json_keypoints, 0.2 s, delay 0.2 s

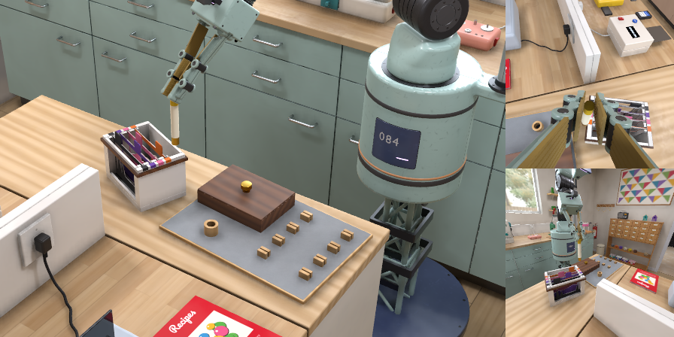R 601 -345 303, 60 -24 -77, -40 -92 -2, 16. Base. Camera 1880 652 1210, -70 -43 -57, -54 84 2
{"arm": {"points": [529.1, -316.2, 394.9, 607.8, -328.5, 303.4, 593.5, -361.9, 302.7]}, "base": [0.0, 0.0, 0.000]}

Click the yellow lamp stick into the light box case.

{"arm": {"points": [500.0, -379.2, 405.3, 577.7, -389.2, 313.7, 572.9, -408.6, 314.0]}, "base": [0.1, -0.1, 0.000]}
